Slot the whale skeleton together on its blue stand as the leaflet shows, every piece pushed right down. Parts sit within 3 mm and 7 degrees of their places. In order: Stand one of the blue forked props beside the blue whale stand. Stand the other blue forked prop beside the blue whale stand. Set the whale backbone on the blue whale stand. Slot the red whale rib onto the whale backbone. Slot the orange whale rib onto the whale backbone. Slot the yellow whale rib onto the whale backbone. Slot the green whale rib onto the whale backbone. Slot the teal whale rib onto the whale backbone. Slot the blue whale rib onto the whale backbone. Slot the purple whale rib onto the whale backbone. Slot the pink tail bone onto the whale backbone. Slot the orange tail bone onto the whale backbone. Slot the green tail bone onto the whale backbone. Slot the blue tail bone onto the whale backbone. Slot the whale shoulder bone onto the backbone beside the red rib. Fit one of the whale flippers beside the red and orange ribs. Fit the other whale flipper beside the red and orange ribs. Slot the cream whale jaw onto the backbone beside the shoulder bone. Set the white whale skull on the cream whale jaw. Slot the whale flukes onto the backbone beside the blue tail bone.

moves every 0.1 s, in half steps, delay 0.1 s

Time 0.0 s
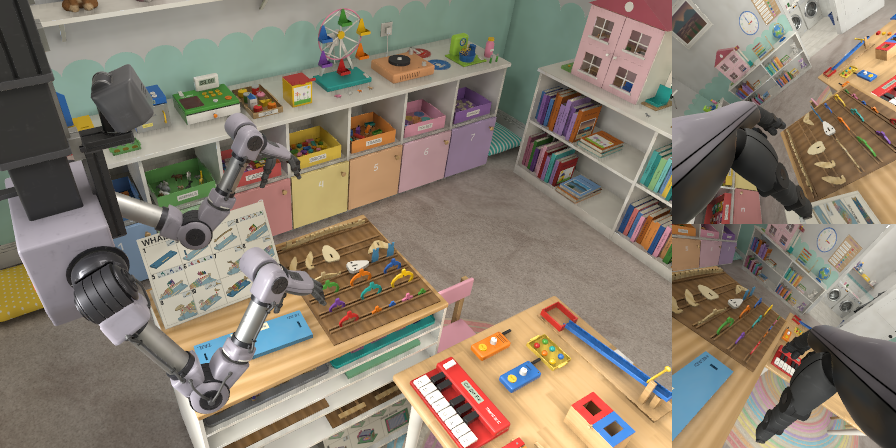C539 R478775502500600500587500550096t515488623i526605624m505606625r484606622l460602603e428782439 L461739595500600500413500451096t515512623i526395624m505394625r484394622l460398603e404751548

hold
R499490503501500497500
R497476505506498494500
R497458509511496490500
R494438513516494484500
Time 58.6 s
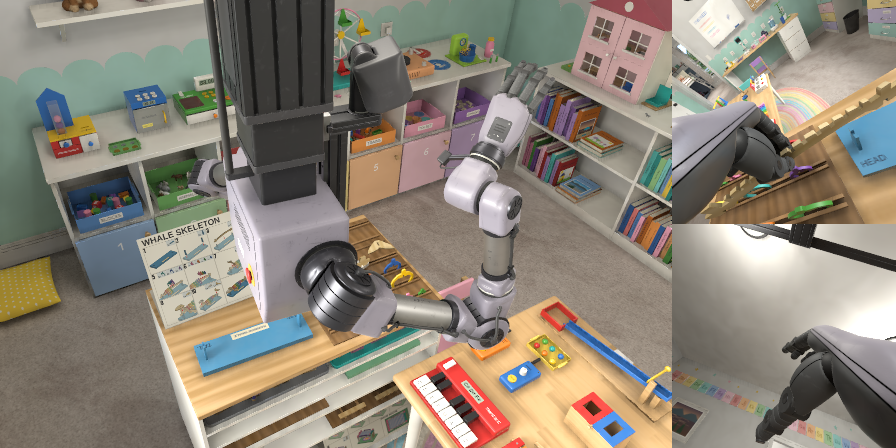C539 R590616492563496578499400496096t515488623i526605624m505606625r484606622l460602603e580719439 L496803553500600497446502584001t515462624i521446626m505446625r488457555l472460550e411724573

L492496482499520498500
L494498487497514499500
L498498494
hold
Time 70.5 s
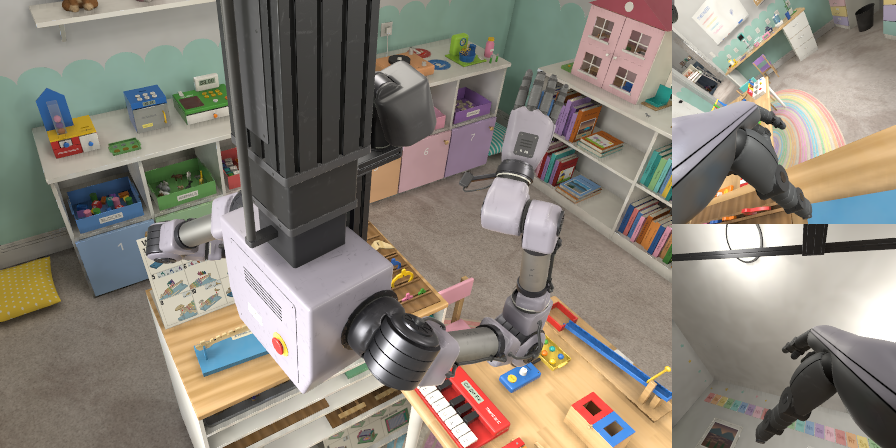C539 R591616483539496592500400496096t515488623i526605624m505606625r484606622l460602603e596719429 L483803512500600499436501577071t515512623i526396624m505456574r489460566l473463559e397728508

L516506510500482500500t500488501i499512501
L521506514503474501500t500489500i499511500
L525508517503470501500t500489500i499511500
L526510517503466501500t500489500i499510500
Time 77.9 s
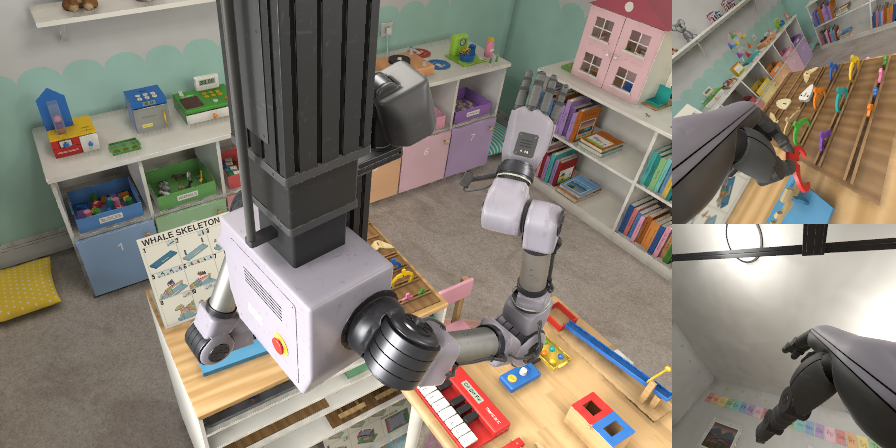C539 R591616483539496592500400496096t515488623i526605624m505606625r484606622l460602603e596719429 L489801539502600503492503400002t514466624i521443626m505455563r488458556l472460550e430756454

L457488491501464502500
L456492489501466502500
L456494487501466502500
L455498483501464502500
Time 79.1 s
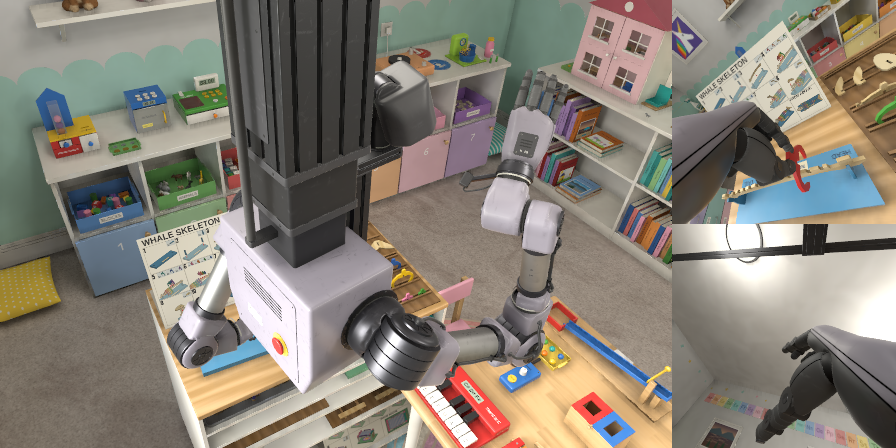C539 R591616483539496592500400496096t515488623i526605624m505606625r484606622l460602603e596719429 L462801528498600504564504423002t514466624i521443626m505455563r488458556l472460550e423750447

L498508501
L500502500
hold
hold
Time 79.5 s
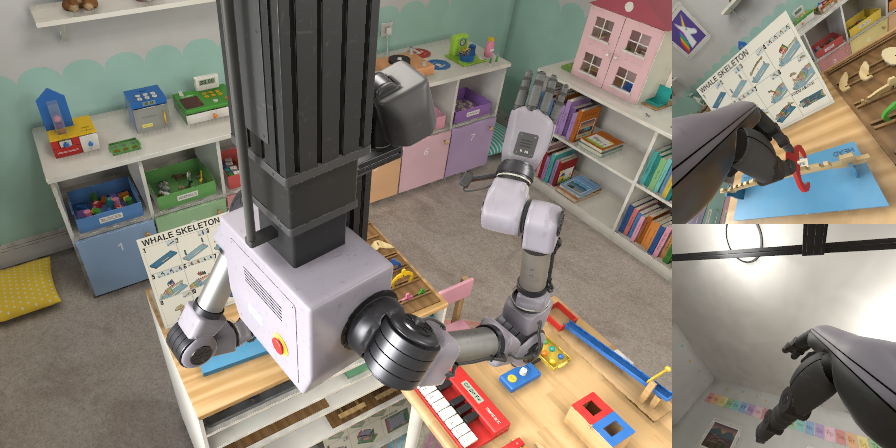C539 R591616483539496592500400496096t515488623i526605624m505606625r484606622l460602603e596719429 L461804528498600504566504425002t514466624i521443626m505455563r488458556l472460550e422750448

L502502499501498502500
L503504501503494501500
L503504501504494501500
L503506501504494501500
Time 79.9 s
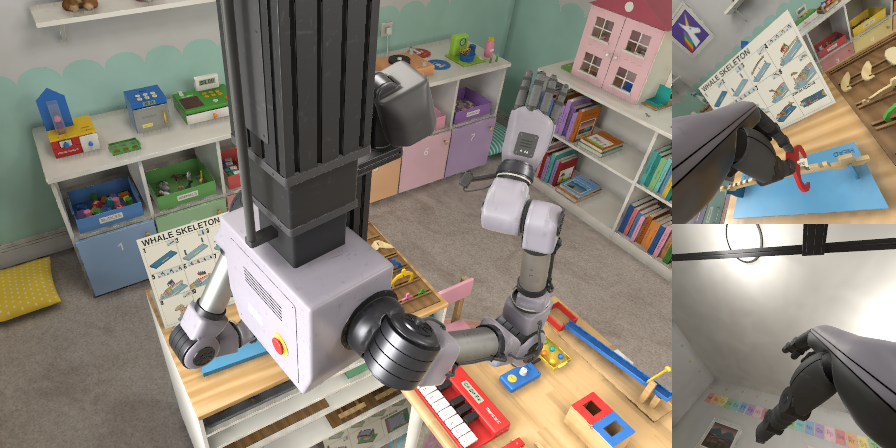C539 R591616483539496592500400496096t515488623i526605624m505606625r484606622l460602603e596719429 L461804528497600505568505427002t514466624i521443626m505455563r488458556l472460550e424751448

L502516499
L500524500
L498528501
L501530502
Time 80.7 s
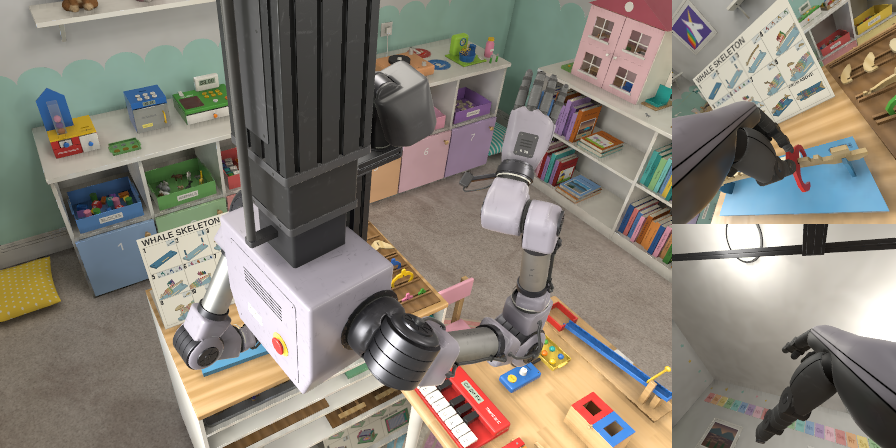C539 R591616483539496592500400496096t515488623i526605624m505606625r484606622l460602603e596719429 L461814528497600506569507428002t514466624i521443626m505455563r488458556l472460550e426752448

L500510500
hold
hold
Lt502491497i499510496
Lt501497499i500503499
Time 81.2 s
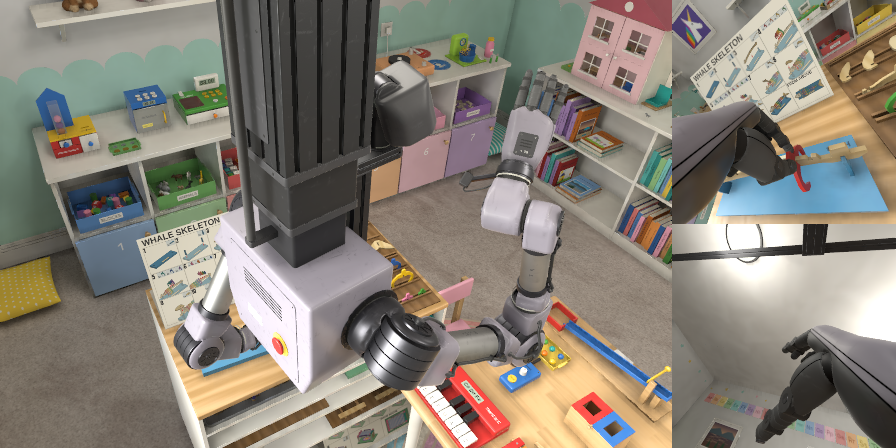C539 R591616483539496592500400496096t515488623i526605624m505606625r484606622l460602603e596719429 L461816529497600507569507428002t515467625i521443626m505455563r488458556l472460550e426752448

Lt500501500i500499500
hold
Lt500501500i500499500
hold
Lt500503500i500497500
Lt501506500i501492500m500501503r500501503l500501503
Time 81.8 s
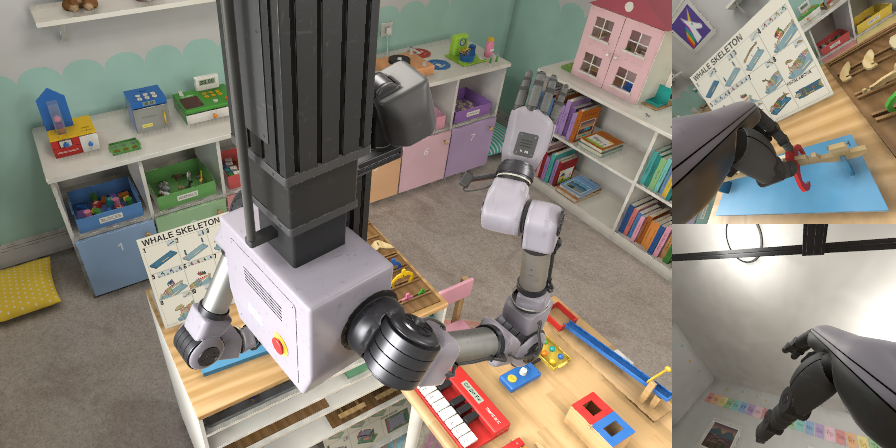C539 R591616483539496592500400496096t515488623i526605624m505606625r484606622l460602603e596719429 L461816528497600506569507428005t515469625i521441626m505455563r488458556l472460550e426752448

Lt500506500m500501506r500502506l500501504
Lt500503500m500500507r500503507l500501504
Lm500500506r500501506l500501505
Li500500499m500500506r500500504l500501504
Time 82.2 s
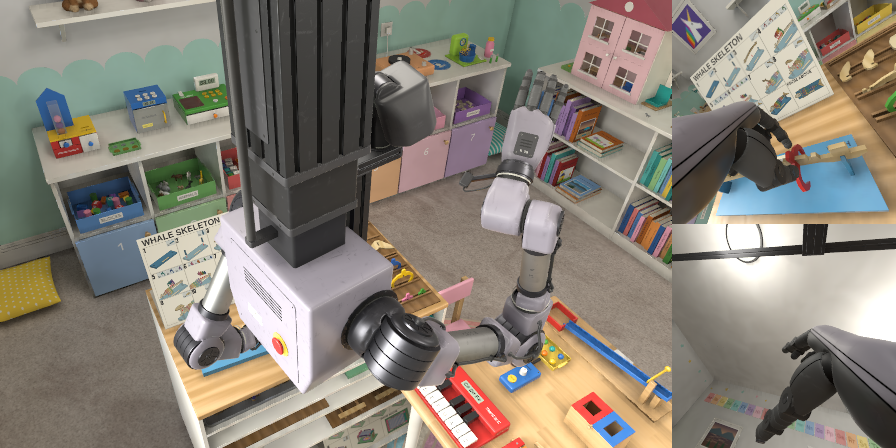C539 R591616483539496592500400496096t515488623i526605624m505606625r484606622l460602603e596719429 L461816528497600506569507428014t515474625i522433626m505456569r489460562l473461555e426752448

L500498500r500500503l500501504
L500486500r500500502
L501472502
L512466511498508501500
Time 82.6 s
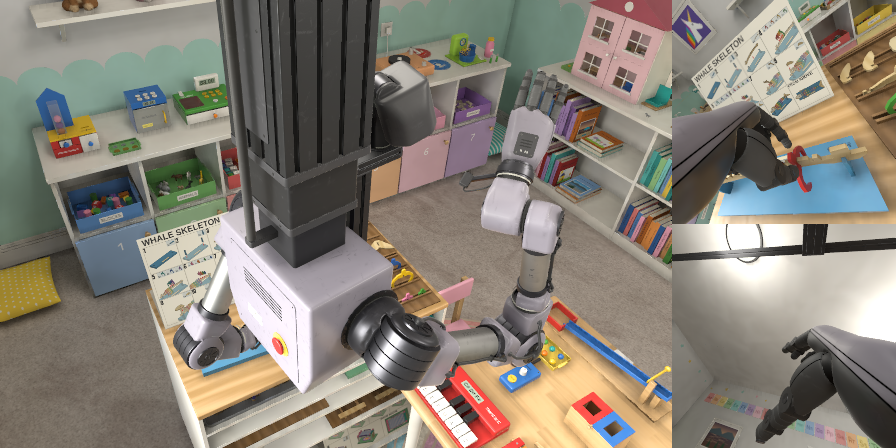C539 R591616483539496592500400496096t515488623i526605624m505606625r484606622l460602603e596719429 L461814528497600506569507428014t515474625i522434625m505456574r489460566l473462559e426752448

L526466523498518501500
L539480536498526501500
L548496545498532501500
L551502547497536499500
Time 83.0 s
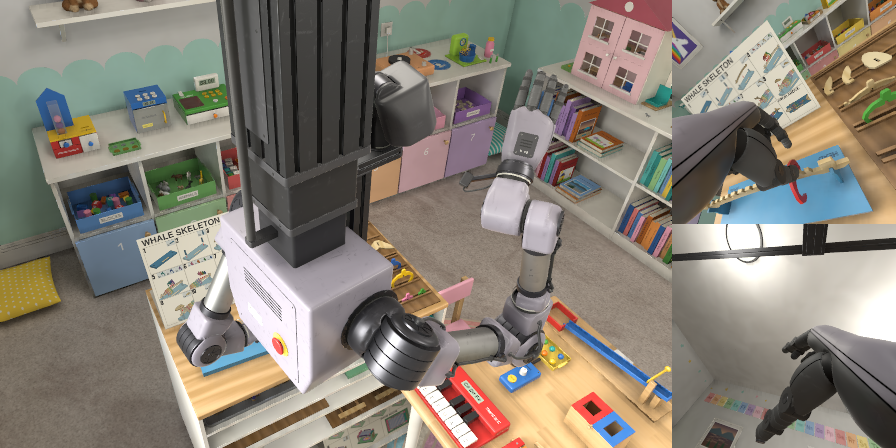C539 R591616483539496592500400496096t515488623i526605624m505606625r484606622l460602603e596719429 L468808534497600505558506418014t515474625i522434625m505456574r489460566l473462559e427753451

L551502547497536499500
L549502547497536499500
L551502547497536499500
L551502547500536500500
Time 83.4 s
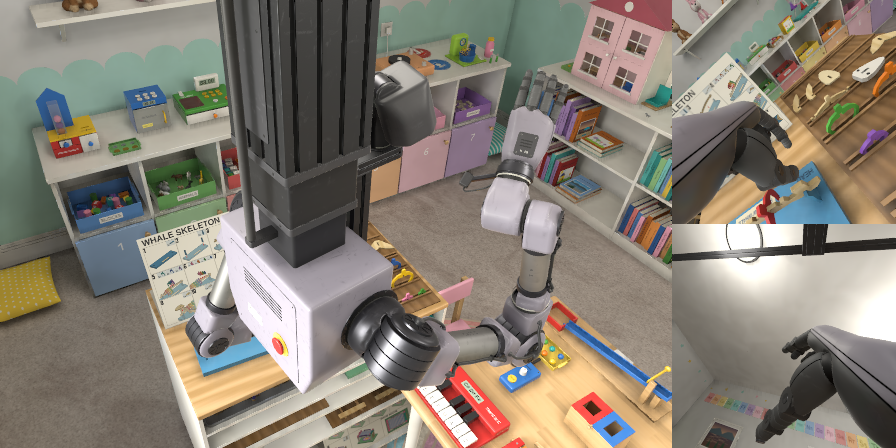C539 R591616483539496592500400496096t515488623i526605624m505606625r484606622l460602603e596719429 L479809545499600504533504406014t515474625i522434625m505456574r489460566l473462559e429757461

L553504546500536500500
L553504546497536499500
L552504544497536499500
L550502545499534498500
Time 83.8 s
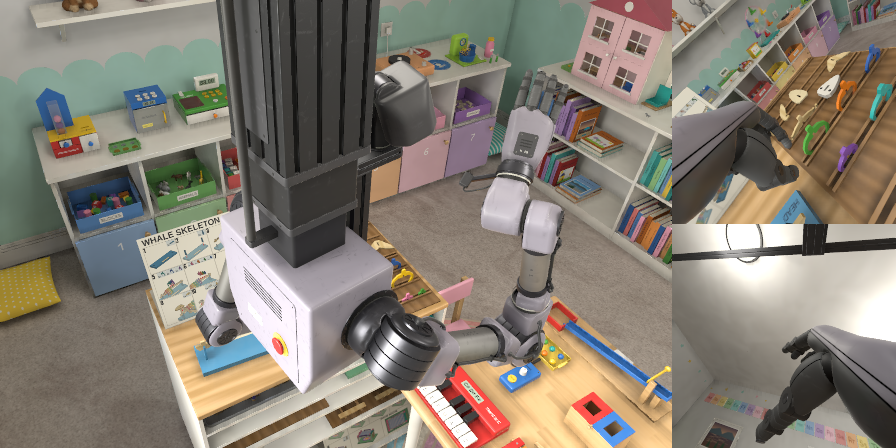C539 R591616483539496592500400496096t515488623i526605624m505606625r484606622l460602603e596719429 L491810555499600502506502400014t515474625i522434625m505456574r489460566l473462559e432760471

L550504545499534498500
L553504546499536498500
L552504544501536497500
L551504542502536499500
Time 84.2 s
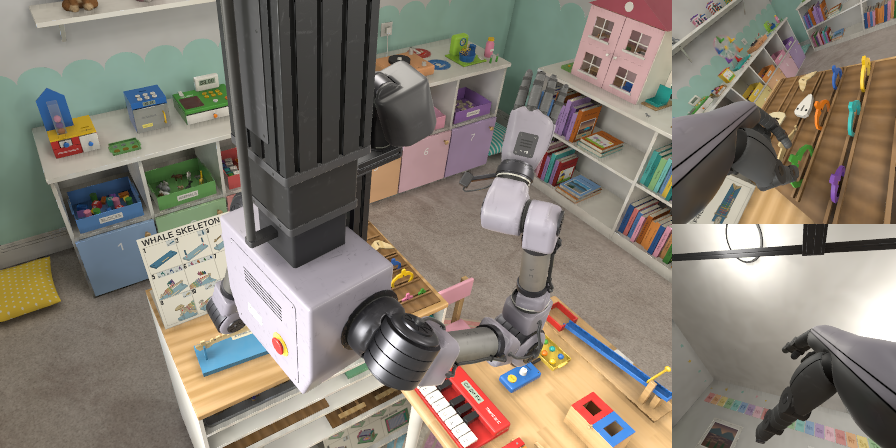C539 R591616483539496592500400496096t515488623i526605624m505606625r484606622l460602603e596719429 L502811565501600502479502402014t515474625i522434625m505456574r489460566l473462559e437762482

L550504543500536500500
L552504544499536498500
L550504543501534497500
L551506542501534497500
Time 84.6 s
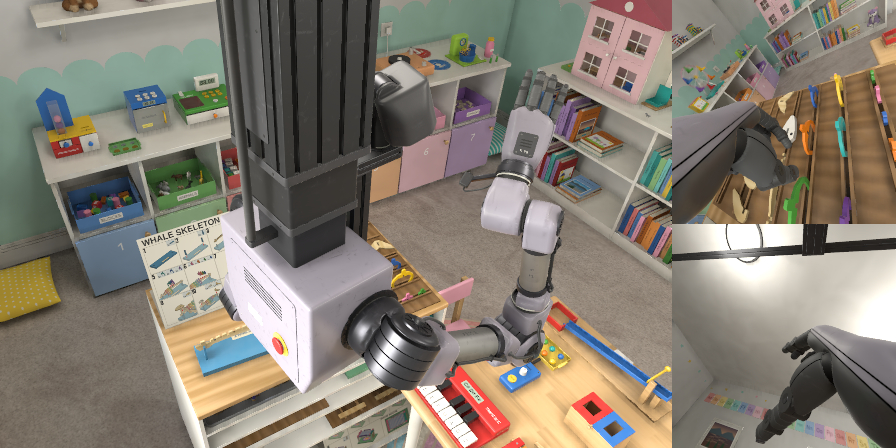C539 R591616483539496592500400496096t515488623i526605624m505606625r484606622l460602603e596719429 L514812574502600502453502412014t515474625i522434625m505456574r489460566l473462559e443762492

L551504540501534497500
L546502538502532499500
L536506533502526499500
L524514522502518499500
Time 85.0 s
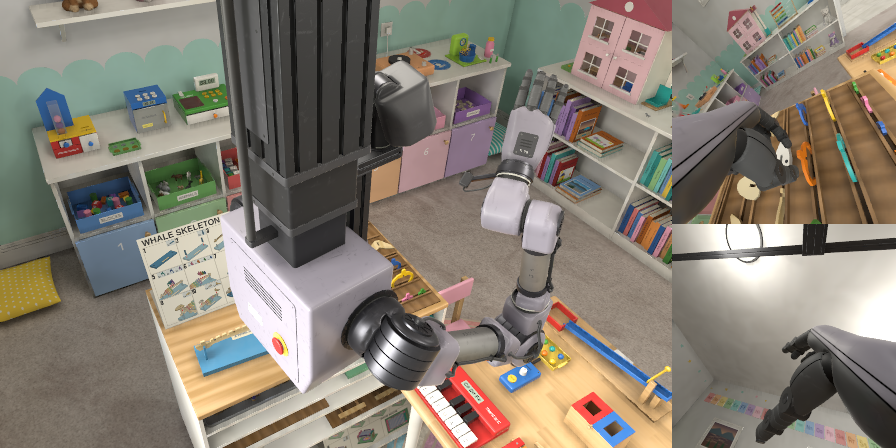C539 R591616483539496592500400496096t515488623i526605624m505606625r484606622l460602603e596719429 L524813583503600502433503426014t515474625i522434625m505456574r489460566l473462559e451761502

L511522509500510500500
L504518501
hold
hold
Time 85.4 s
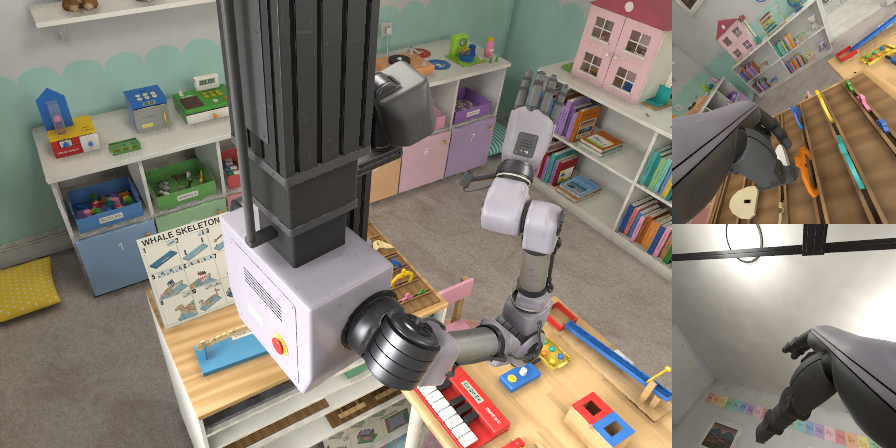C539 R591616483539496592500400496096t515488623i526605624m505606625r484606622l460602603e596719429 L527816585503600502428504431014t515474625i522434625m505456574r489460566l473462559e456760506

hold
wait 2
L497508499
L497518499499500498500
L497524499
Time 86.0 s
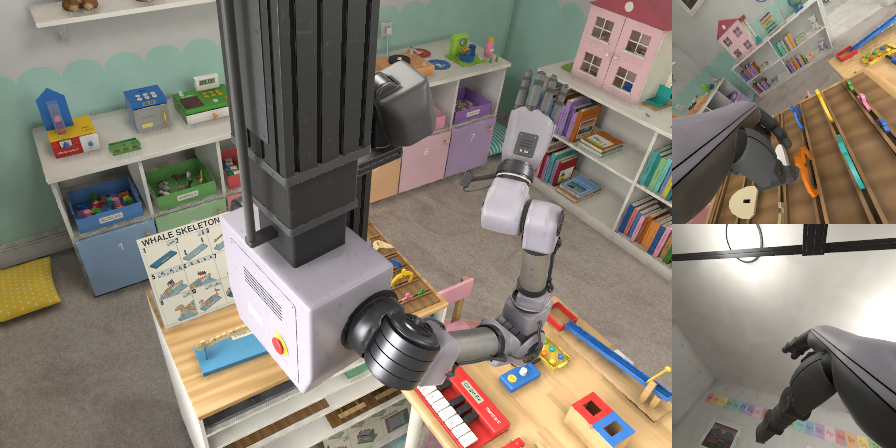C539 R591616483539496592500400496096t515488623i526605624m505606625r484606622l460602603e596719429 L527817585503600502428504431014t515474625i522434625m505456574r489460566l473462559e456761506

L500524500
L500522500
L500518500
L500510500
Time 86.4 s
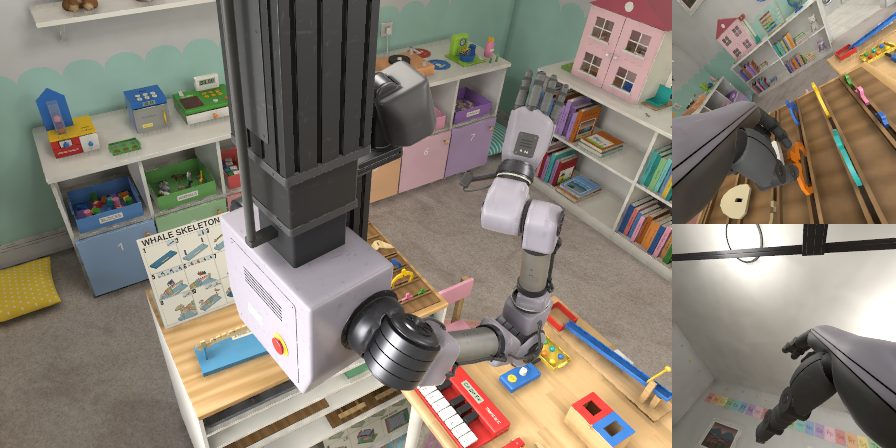C539 R591616483539496592500400496096t515488623i526605624m505606625r484606622l460602603e596719429 L527822585504600502428504431014t515474625i522434625m505456574r489460566l473462559e457761505

hold
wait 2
Lt500495499i500502500
Lt500494499i500504500
Lt500494500
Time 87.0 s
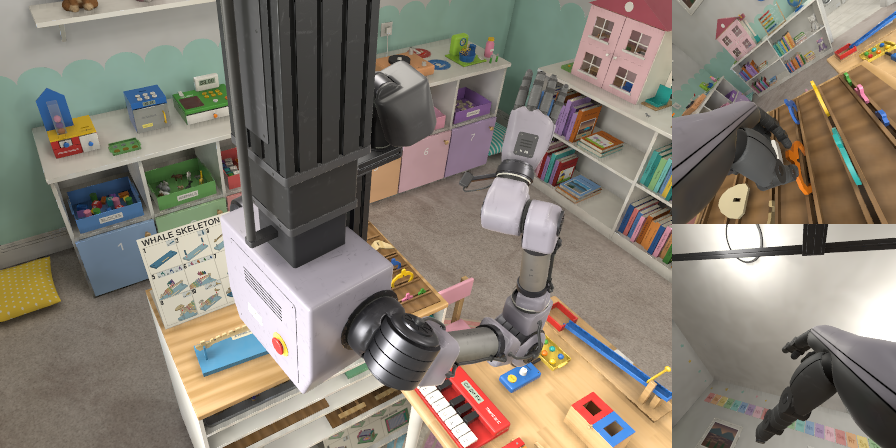C539 R591616483539496592500400496096t515488623i526605624m505606625r484606622l460602603e596719429 L527823585504600502428504431011t515472624i522435625m505456574r489460566l473462559e457761505

Li500504500
Lt500497500i500504500
Lt500496500i500504500
Lt500496500i500504500
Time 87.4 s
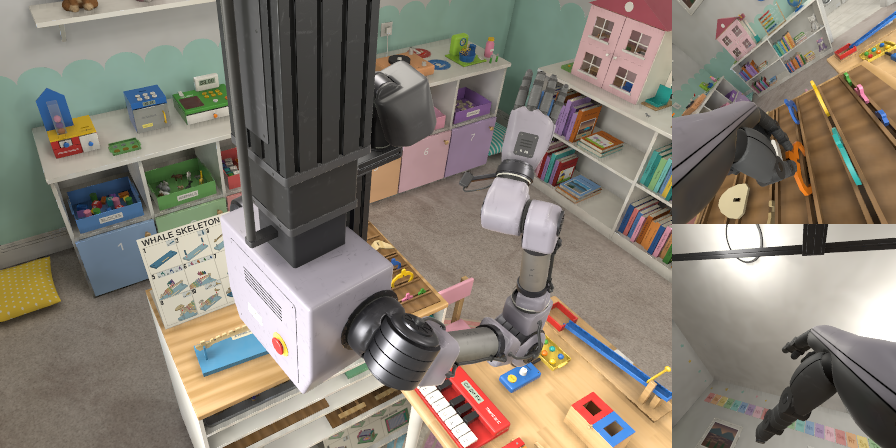C539 R591616483539496592500400496096t515488623i526605624m505606625r484606622l460602603e596719429 L527823585504600502428504431004t515467624i522439625m505456574r489460566l473462559e457761505

Lt499500500i500501500
Lt500496498i499505498r500500499
Lt501491497i499509497m500500497r500500497l500500498
Lt502489496i499510496
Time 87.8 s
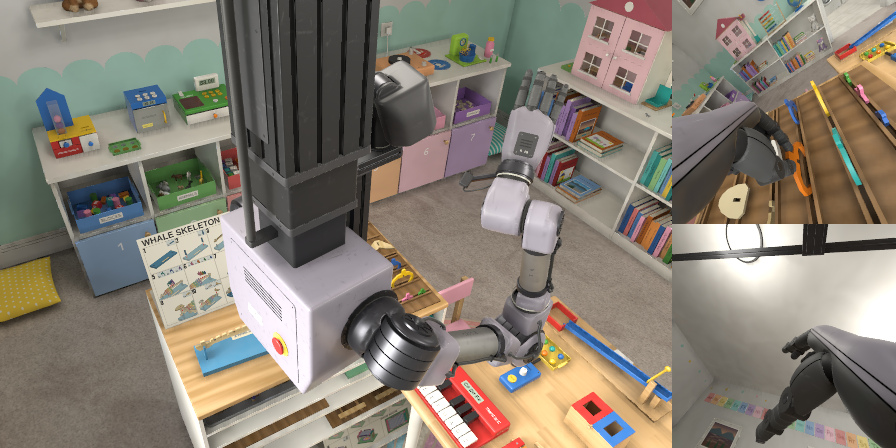C539 R591616483539496592500400496096t515488623i526605624m505606625r484606622l460602603e596719429 L527823585504600502428504431002t515466624i521441625m505456574r489460566l473462559e457761505

Lm500500497r500500497l500500497
L500494500t502489497i499510497m500500497r500500497
L500480500m500500497l500500498
L497464499500498500500i499510496m500500497r500500497l500500498
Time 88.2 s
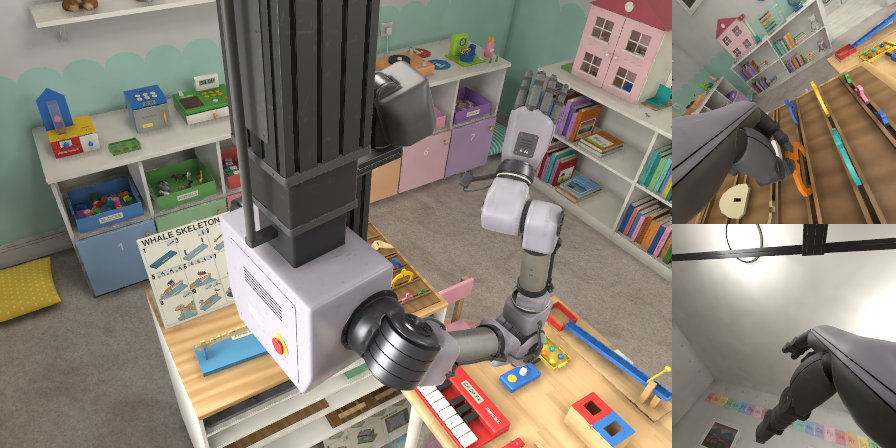C539 R591616483539496592500400496096t515488623i526605624m505606625r484606622l460602603e596719429 L527822585504600502428504431001t515465624i521441625m505456570r489460561l473462556e457761505

L494448496500494500500i499511496m500500497r500499497l500500498
L488446481500486500500
L476458464497474499500i499510496m500500497r500499497l500499498
L465474450495468497500
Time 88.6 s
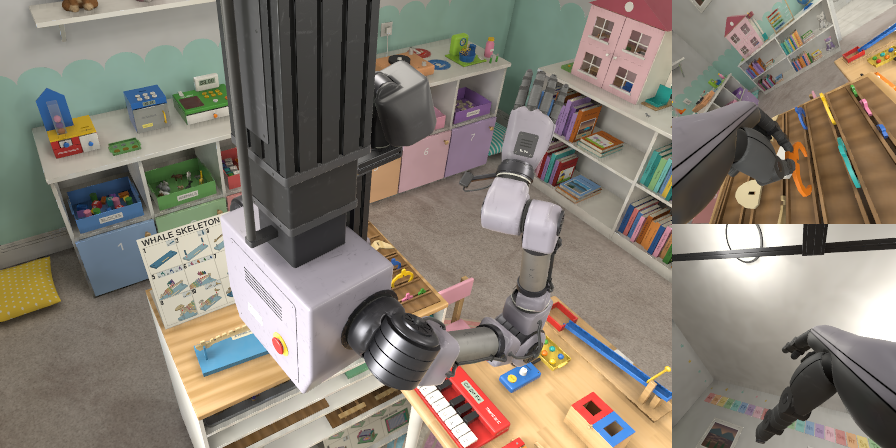C539 R591616483539496592500400496096t515488623i526605624m505606625r484606622l460602603e596719429 L525811582504600502434504425001t514465624i521442625m505456566r488459558l473462554e452761504

L458476448497464497500
L457474451497462499500m500499498r500499499l500499498
L457476451497462499500
L456478453497464499500
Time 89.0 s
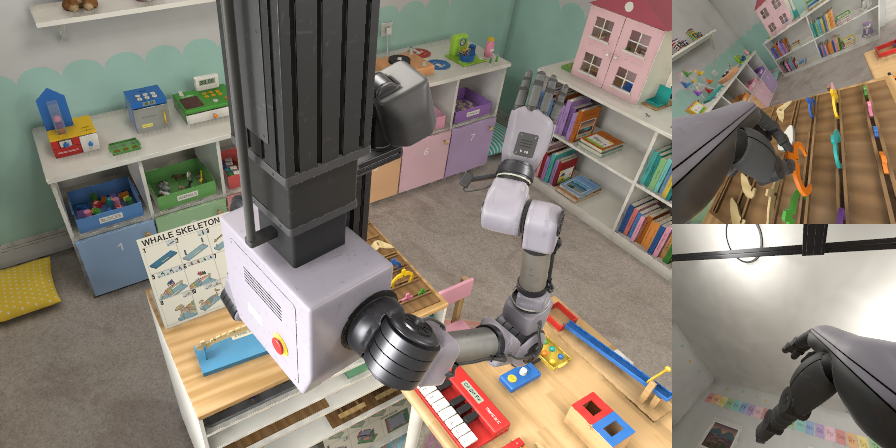C539 R591616483539496592500400496096t515488623i526605624m505606625r484606622l460602603e596719429 L516806571506600501457504410001t514465624i521442625m505455563r488458556l472461552e444762493

L452478455498464501500
L452478457498464501500
L450478455497462499500
L448482456498462501500
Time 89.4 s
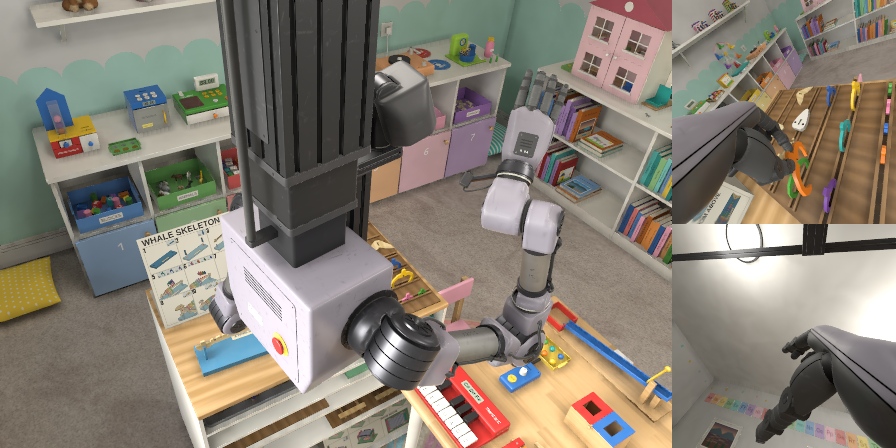C539 R591616483539496592500400496096t515488623i526605624m505606625r484606622l460602603e596719429 L505800561506600502484503401001t514465624i521442625m505455563r488458556l472461551e439762482

L448484456498462501500
L450484455498464501500
L447486454498464501500
L443488455499462503500
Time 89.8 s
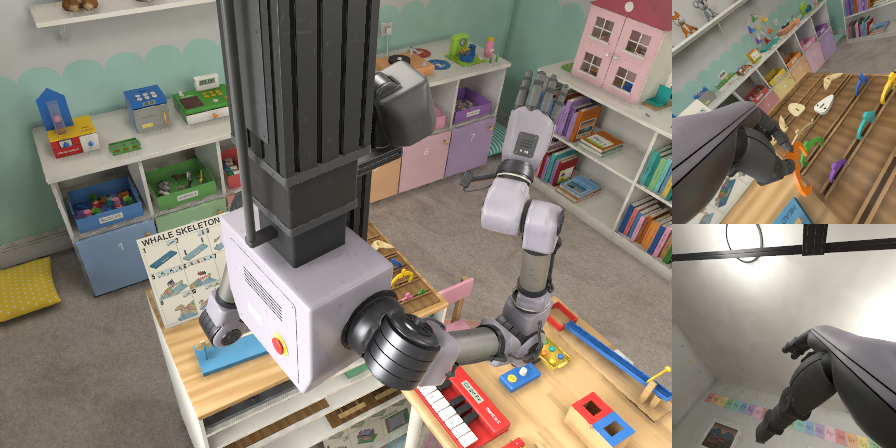C539 R591616483539496592500400496096t515488623i526605624m505606625r484606622l460602603e596719429 L494796551506600503512502401001t514465624i521442625m505455563r488458556l472461551e435761471

L441490454499462503500
L438494451499462503500
L433498450499464503500t504489497r500499500l500499500
L426504448499464504500
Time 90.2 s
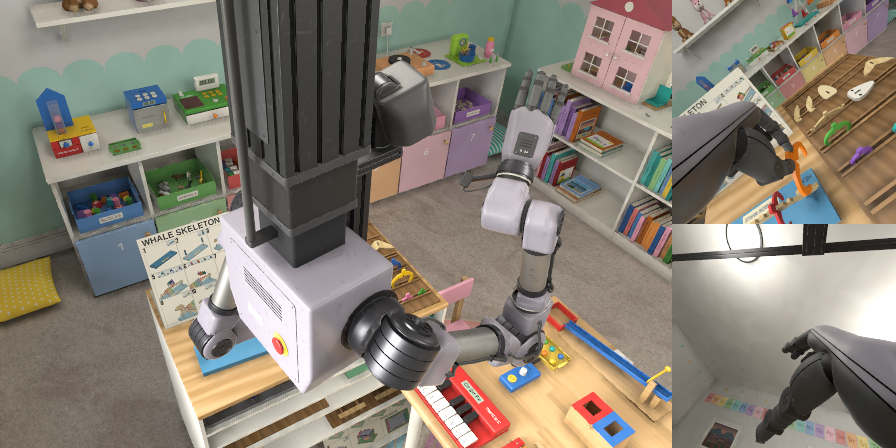C539 R591616483539496592500400496096t515488623i526605624m505606625r484606622l460602603e596719429 L480794541505600504540502408001t514465624i521442625m505455563r488458556l472460551e431758460

L419510444498464507500
L421516444498470507500
L428518452500476506500
L447520465499482504500
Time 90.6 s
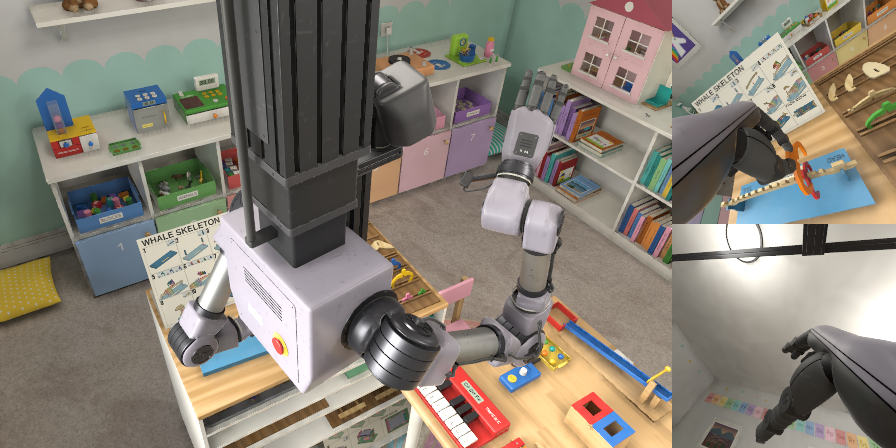C539 R591616483539496592500400496096t515488623i526605624m505606625r484606622l460602603e596719429 L463797529500600504561503421002t516465624i521442625m505455563r488457556l472460551e423750449

L470526480499490503500
L489522493
hold
L498502501
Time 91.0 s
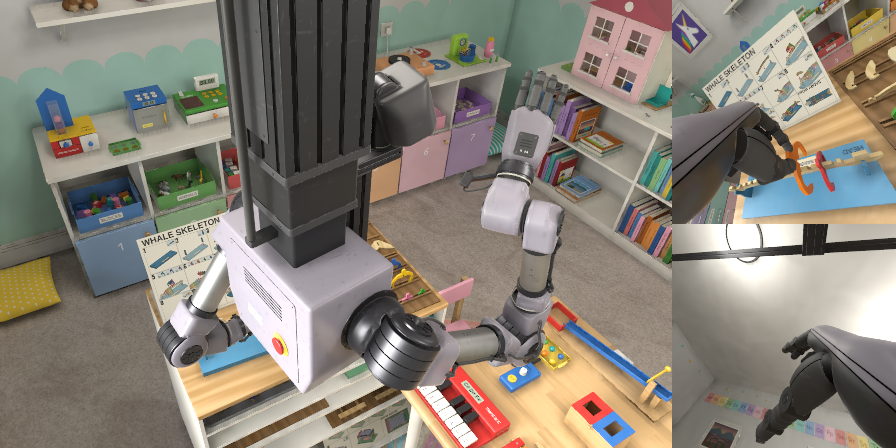C539 R591616483539496592500400496096t515488623i526605624m505606625r484606622l460602603e596719429 L457801525498600504566504425002t516465624i521442625m505455563r488457556l472460551e418746445

hold
hold
L503502503498500501500
L504506507
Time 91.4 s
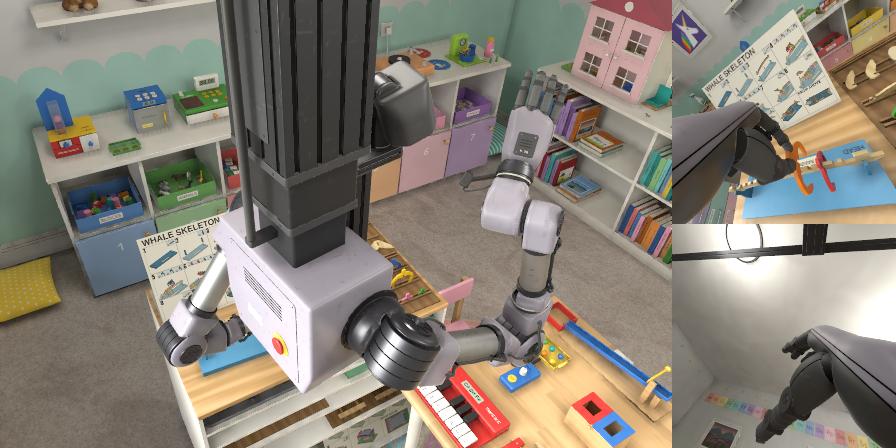C539 R591616483539496592500400496096t515488623i526605624m505606625r484606622l460602603e596719429 L456801525498600503566504425002t516465624i521442625m505455563r488457556l472460551e418746446

L504518507
L503530501
L500538500
L500538500
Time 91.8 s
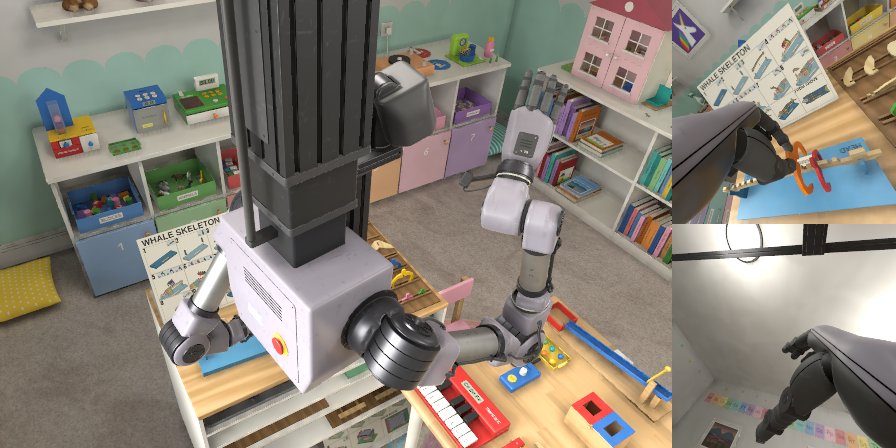C539 R591616483539496592500400496096t515488623i526605624m505606625r484606622l460602603e596719429 L457805526498600503566504425002t516465624i521442625m505455563r488457556l472460551e419747447

L500532500
L499528498
L500524500
L500520500
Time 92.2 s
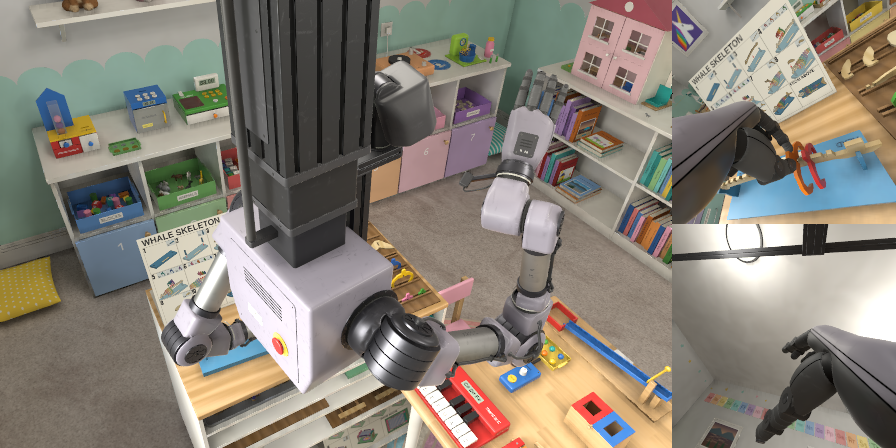C539 R591616483539496592500400496096t515488623i526605624m505606625r484606622l460602603e596719429 L457813526498600503566504425002t516465624i521442625m505455563r488457556l472460551e420748448

hold
L500502500
hold
Lt501489496
Lt501492497i499508497
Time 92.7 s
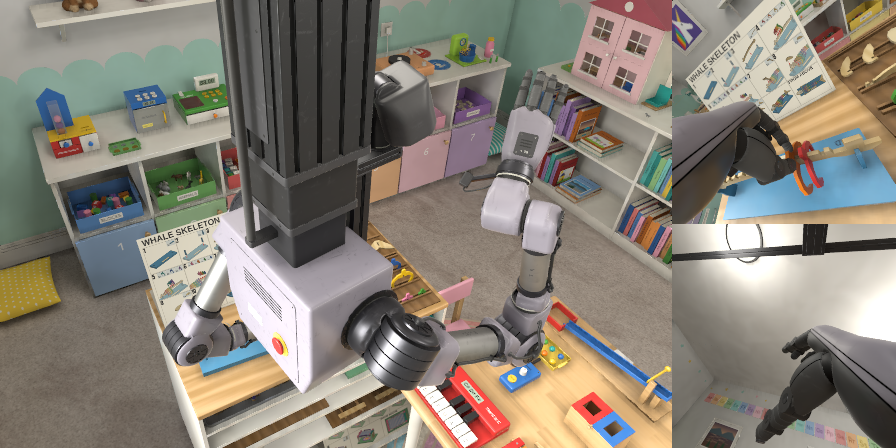C539 R591616483539496592500400496096t515488623i526605624m505606625r484606622l460602603e596719429 L457815526498600503566504425001t516465624i521442625m505455563r488457556l472460551e420749448

Lt501497499i500503499
Lt501500500i500499500
Lt501501500
Li500499500
